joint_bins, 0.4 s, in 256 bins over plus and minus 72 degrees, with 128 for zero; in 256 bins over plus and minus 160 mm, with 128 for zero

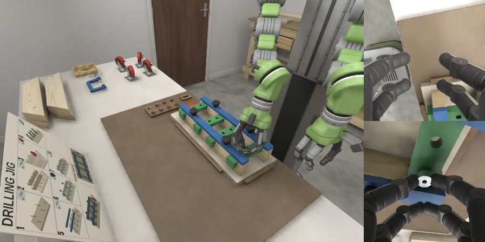R joints -43 37 7 66 135 112 77, 561 202 975, 33 10 -94, -31 95 0, 10, tips 19 -12 145, 18 14 146, -18 4 142, -18 -6 142. L joints 24 -16 79 54 68 -157 -147, 456 363 1011, 0 0 -100, 98 -20 0, 33, tips 19 24 147, 18 -25 147, -18 -24 147, -18 24 147. Torso joints 783. Base. Camera 997 521 1481, -40 -68 -61, -85 52 -1

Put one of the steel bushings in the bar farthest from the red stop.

128 128 127 127 129 126 129 0 128 105 141 128 161 151 128 152 145 128 103 145 128 128 128 128 128 128 128 66 128 128 128 128 128 128 128 128 128 128 128 128 128 128 128 128
